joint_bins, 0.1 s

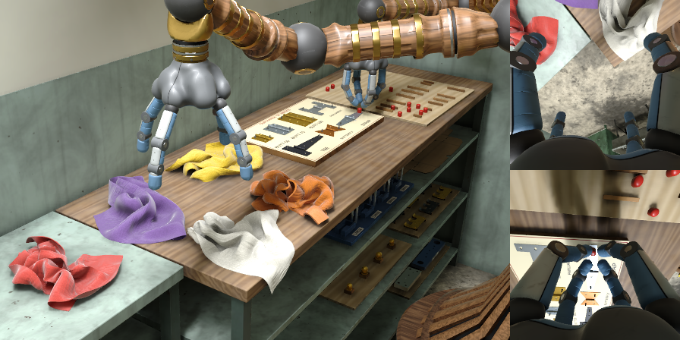R joints 55 74 -94 122 73 -95 -66, 565 -203 61, 0 0 -100, -68 73 -1, 21, tips 0 -21 179, 20 0 178, 0 20 178, -20 0 178. L joints 19 78 61 80 -71 -116 -2, 520 800 259, 0 0 -100, 0 -100 0, 195, tips 0 110 179, 110 0 179, 0 -110 179, -110 0 179. Torso joints 275. Base. Camera -95 1694 746, 43 -79 -43, -87 -49 2

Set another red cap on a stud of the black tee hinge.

137 129 128 138 129 126 129 27 128 128 128 128 128 128 128 128 128 128 128 128 128 128 128 128 128 128 128 255 128 128 128 128 128 128 128 128 128 128 128 128 128 128 128 128
